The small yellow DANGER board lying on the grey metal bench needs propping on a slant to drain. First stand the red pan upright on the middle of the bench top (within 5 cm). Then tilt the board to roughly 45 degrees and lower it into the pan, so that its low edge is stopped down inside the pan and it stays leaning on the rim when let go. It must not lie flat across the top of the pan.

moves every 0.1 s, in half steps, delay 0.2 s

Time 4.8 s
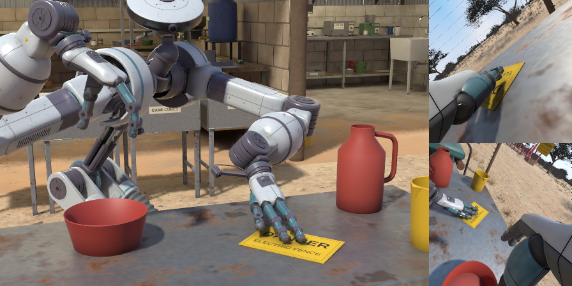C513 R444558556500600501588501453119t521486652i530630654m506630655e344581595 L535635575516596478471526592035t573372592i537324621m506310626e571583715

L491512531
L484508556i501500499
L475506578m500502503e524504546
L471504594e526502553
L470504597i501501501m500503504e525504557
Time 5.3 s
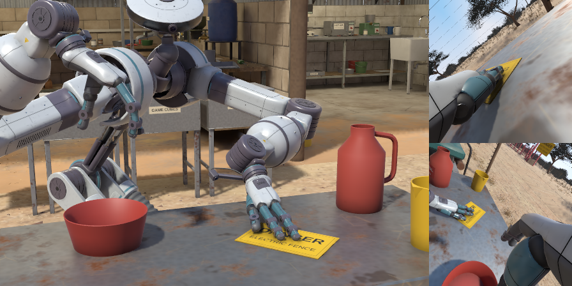C513 R444558556500600501588501453119t521486652i530630654m506630655e344581595 L533638583516596476471528592037t573372592i537321618m506309623e573586720

L470506597i501500499m500502502e521506556
L470506597i501501500e520504554
L467506599i501500498e518504553
L467506599i501501499m500502503e516506554
L469506599506500500500i502499496e512506551
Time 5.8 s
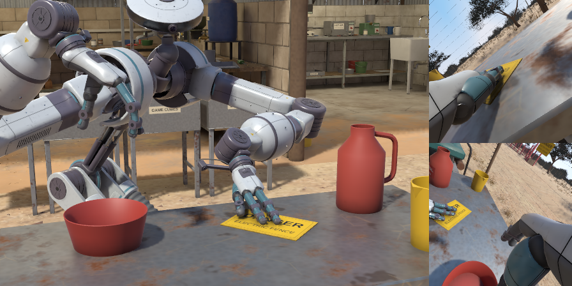C513 R444558556500600501588501453119t521486652i530630654m506630655e344582595 L525638609516596475471528591036t573372592i537322620m506310625e579588736

L469506599m500503503e512504551
L471506594i502498494m500501500e509504548
L474504582i501497494m500501501e508504544
L480504563i499500501m500503504e506502531
L486504540i499500502m500505505e503500518
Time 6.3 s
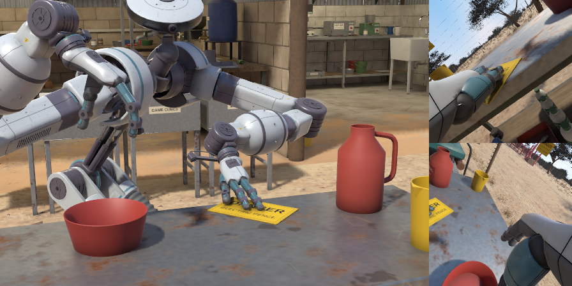C513 R444558556500600501588501453119t521486652i530630654m506630655e344581595 L517638634517596476471528592037t573372592i539321614m506309624e583591752

L494502521
Li499503505m500506506
hold
Li499501502
Li499502503m501506506
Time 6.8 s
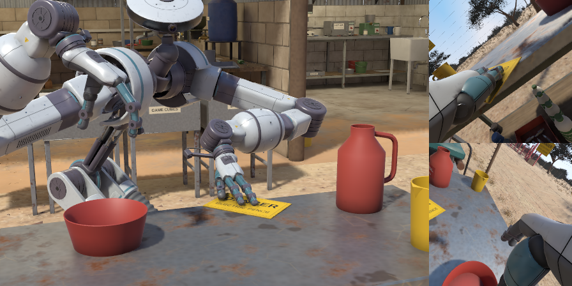C513 R444558556500600501588501453119t521486652i530630654m506630655e344581595 L514638642517596476471528592037t573372592i538321617m506309623e584592758

R493508496499492496500t500503501i500497501m500496500 L501494498500498500500i499503503m501506507
R482520491501482490500t500507501i500493501m500493500 L499476496494498498500m501505506
R473530484500474485500t500510501i500490501m500490500 L496472491485498494500m500504505
R470534483501468484500t500511500i500490500m500489500 L496482484474498490500i500499500m500499499e492524506
R470534483501468482500t500510500i500490500m500489500 L497498482466498488500i501499499m500496497e486542513
R471534483501468482500t500510500i500490500m500489500 L499502483465498486500m500496496
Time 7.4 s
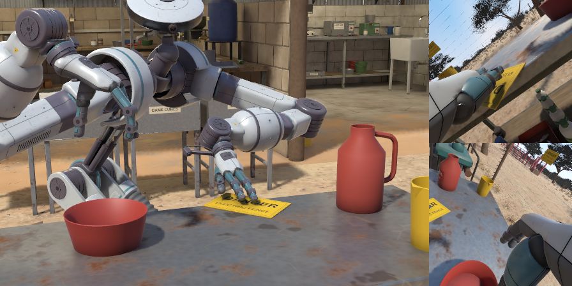C513 R441562554506600501593495464109t522494653i530622655m506623654e342587599 L514634640519594471471534590033t573372592i537324620m507315630e583593758

R471534483501468484500t500510500i500490500m500489500 L498502487465496486500
R470536481501468484500t500511500i500490500m500489500 L495500490463496485500
R470536481501468484500t500511500i500489500m500489500 L491500495463498485500m500501500e475554520
R470536483501468484500t500511500i500489500m500489500 L489498501463498485500m500501500e477548521
R470536483501468484500t500510500i500489500m500489500 L490494505463498485500m500495494e475546520
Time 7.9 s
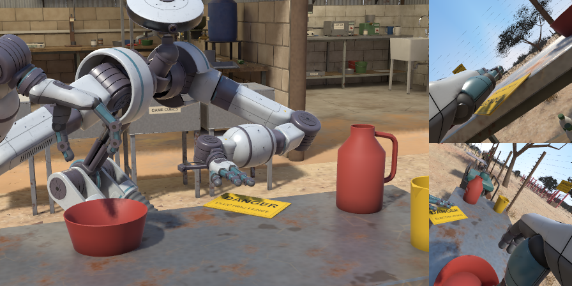C513 R434571550522598505598479493076t522510653i530606655m506605654e341599606 L514633635531577444475563573033t573372592i538323619m507314631e578606762

R470540481501468484500t500509500i500495500m500495500 L488494511463498485500e475546522
R471540479501468484500t500507500i500495500m500495500 L485494515465496486500e474546519
R472542482502468486500t500502500i500496500m500497500 L482494518465496486500m500501500e473542515
R472548482502468486500t500498500i500498500m500499500e508504494 L481494524463498485500m500501500e475538514
R470554481500468485500t500506499i500494499m500497499e495486496 L479494529463498485500m500501500e477536514
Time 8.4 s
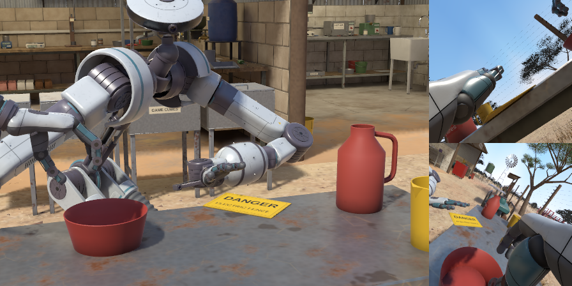C513 R426581545535593514590463522048t521524653i530592655m506592655e344606607 L511630636541550424483586548034t573372592i538323619m507313629e572618767

R472552482500472485500t500501500i500499500m500499500e491480495 L477496535463496485500m500493492e476534512
R477544485501476488500t500503500i500498500e492478493 L476494539463496485500e477532508
R486532490500484494500t500499500i500502500e493482494 L476496539466498488500e478528504
L478496533470498489500m500500499
L485496525477498491500m500500499
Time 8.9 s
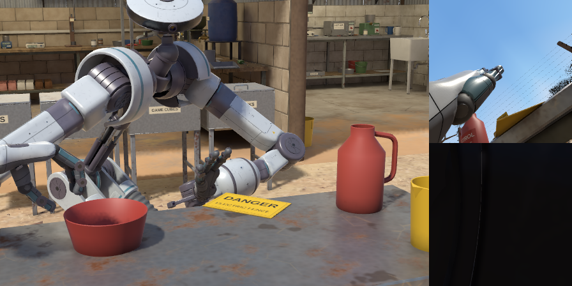C513 R419593541543587526575450544041t521527653i530588655m506589654e344604606 L506626645547516413494599516033t573372592i538323619m507314630e566628771

Lm499500500
R500500500 Lm500495493
hold
hold
R503512503t500503500i500497500m500496500 Lm500501500
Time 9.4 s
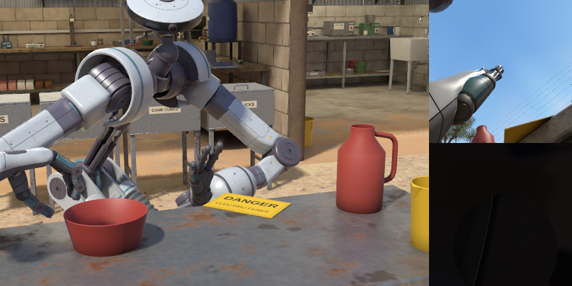C513 R418595541542587526573450547042t521527653i530589654m506589654e343602606 L503625650548500412500600500033t573372592i538323619m506315632e563631771

R507534504t500504500i500495500m500495500 Lm500496495
R511550505m500495500
R511558505t500503500i500495500m500495500
R510554507t500503500i500495500m500495500e498518514
R508544507t500503500i500495500m500495500e497512512 Lm500501500
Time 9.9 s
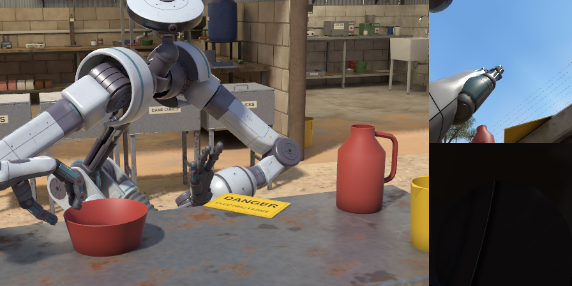C513 R420601541542587527573450546034t522530653i530585654m506585654e343605607 L503625650548500413500600500033t573372592i538323619m506315632e563631771

R505528504500500500500t500503500i500495500m500495500e498506508
R502514501t500503500i500495500m500495500 Lm500496494
Rt500504500i500495500m500495500
Ri500495500m500495500
R500498500t499504500i500495500m500495500 L498500499
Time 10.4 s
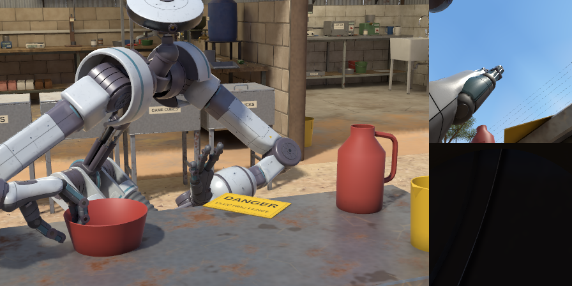C513 R421611543542587527573450547023t522534653i530577655m506577655e343608610 L503625650548500413500600500032t573372592i538323619m506318635e563631771

Rt499504500i500495500m500495500
Rt500504500i500495500m500495500 L500500500
Rt500504500i500495500m500498500
Rt500504500i500494499m500500499 Lm500501500
Rt500504500i500499499 Li499500501
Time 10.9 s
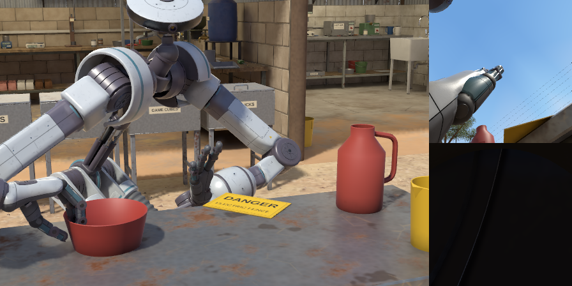C513 R421611543542587527573450547010t521540653i530570655m506570655e343608610 L503625650548500413500600500033t573372592i538323619m506315631e563631771

Rt500504500m500501500 Lt513509505i498507508
Rt500499500i501500500 Lt527539525i496518519m500512508
Rt500502499i500497499m500499500 Lt517575547i494536528m499530516
Ri500496499 Lt475603555i494537524m499546517
Rt500503499 Lt427603537i496525514
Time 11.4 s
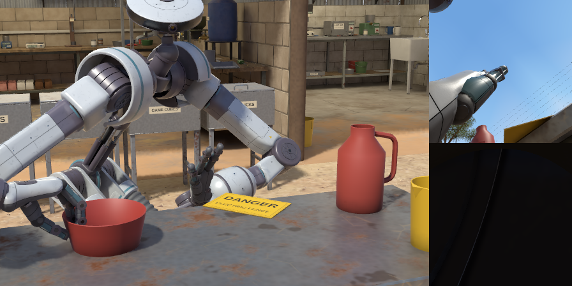C513 R421611542542587527573450546005t521544653i530568654m506570654e343608610 L503625650548500413500600500038t587383599i536330628m506321637e563631771

Ri500498500 Lt432570514i498513505m500517503
Lt459533499m500507500
Lt486513496m500504500
Rt500506498i499495498m500499499 Lt495499500i500501500m500505500
R500498500t501513496i499490496m500496498 Lt497494500i501502499m500507500
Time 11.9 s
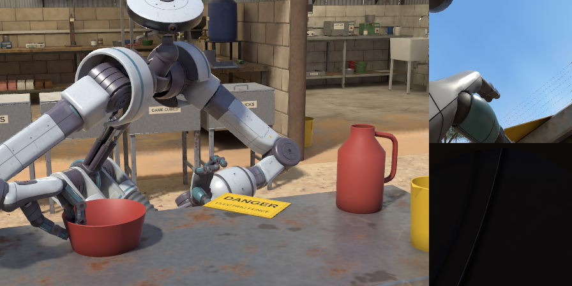C513 R421611543542587527573450546003t521544653i530566655m506569654e343608610 L503625650548500413500600500118t526509654i529373654m506367654e563631771

R502492501t502518494i499487495m500495498 Lt499489501i501505499m500509500
R506474500 Lt500489500i500507499m500510500
R518458501t502517494 Lt500489500i500508499m500510500
R545456503500502500500t502517494i500487495m500495498 Lt500490500i500509500m500511500
R570466502502504499500 Lt500489500i500510500m500511500
